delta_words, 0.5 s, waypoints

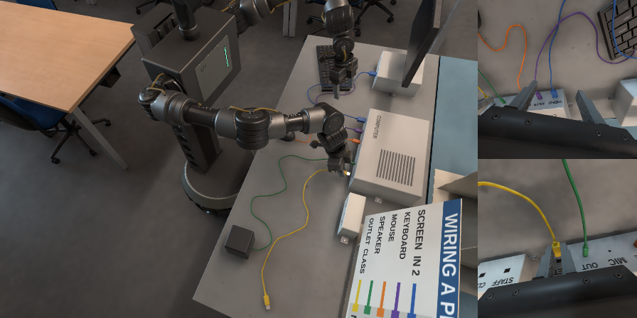R 293 969 522, 32 94 -13, 38 0 93, 14. L 339 877 842, 17 97 -19, 75 0 66, 75. Base. Camera 1868, -8 85 52, 100 10 0

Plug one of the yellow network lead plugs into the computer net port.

R right 10 up 1 near 7 tipaway 0 close 14 L right 0 B500500500
